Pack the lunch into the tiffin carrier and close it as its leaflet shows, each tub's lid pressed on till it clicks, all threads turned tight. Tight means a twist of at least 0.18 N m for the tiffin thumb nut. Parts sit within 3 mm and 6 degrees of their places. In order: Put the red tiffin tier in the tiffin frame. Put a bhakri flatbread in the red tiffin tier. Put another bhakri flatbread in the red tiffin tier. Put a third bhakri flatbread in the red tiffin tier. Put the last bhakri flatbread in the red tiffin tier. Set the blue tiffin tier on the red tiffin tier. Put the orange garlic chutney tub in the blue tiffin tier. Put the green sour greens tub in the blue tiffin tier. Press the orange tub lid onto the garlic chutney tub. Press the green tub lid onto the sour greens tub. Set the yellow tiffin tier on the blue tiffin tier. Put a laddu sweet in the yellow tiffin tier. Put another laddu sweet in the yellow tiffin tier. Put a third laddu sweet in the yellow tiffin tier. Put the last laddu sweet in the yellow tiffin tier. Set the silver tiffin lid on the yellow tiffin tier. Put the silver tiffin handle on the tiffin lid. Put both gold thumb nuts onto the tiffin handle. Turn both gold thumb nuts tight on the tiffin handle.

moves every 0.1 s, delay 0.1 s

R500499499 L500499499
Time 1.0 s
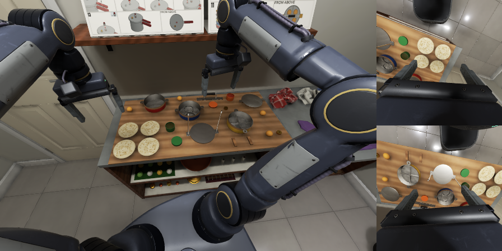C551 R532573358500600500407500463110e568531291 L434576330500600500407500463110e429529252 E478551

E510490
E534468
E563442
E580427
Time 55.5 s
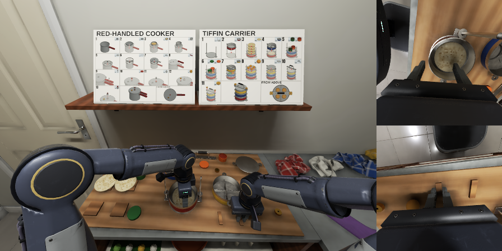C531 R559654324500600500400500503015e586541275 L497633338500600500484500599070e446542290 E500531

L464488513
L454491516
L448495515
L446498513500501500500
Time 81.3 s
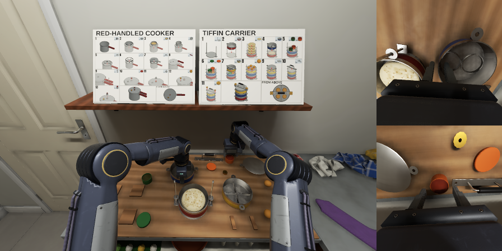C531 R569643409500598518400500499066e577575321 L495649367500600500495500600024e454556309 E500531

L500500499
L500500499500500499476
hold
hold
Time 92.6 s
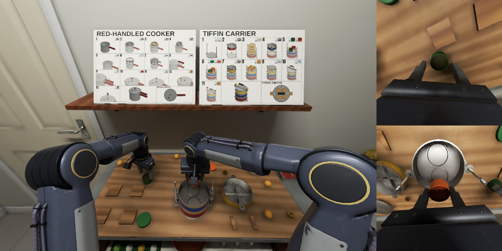C531 R509623350500598518400500500050e565541289 L447644371500600500413500549066e439550301 E500531

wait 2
R500499499
hold
R500501499
R501505498
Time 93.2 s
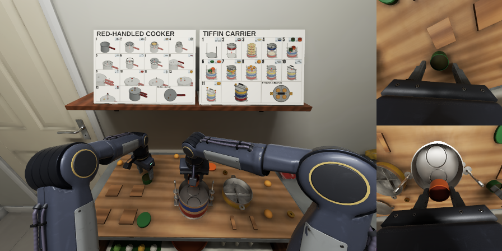C531 R509623350500598518400500500050e565541289 L447644371500600500413500549066e439550301 E500531

R501516498499500500500
R501529499
R501531499
R501519498
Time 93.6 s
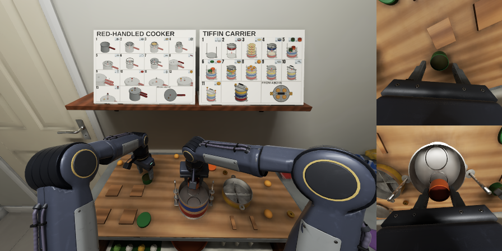C531 R510632349500599517400500500050e564543293 L447644371500600500413500549066e439550301 E500531

R500509498
R500506499
R500505499
Re502503503
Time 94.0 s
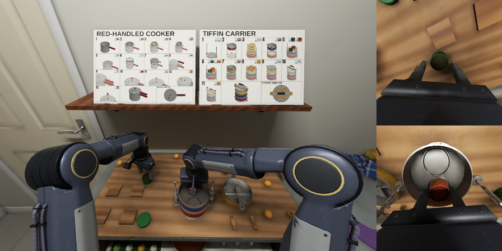C531 R509637349500599517400500500050e563544294 L447644371500600500413500549066e439550301 E500531

hold
hold
hold
R500499499500500500510
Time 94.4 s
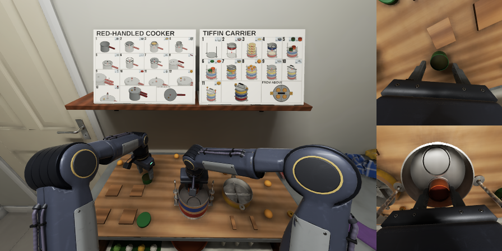C531 R509637349500599517400500500050e563544294 L447643371500600500413500549066e439550301 E500531

hold
hold
hold
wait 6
R501489499 L500503500
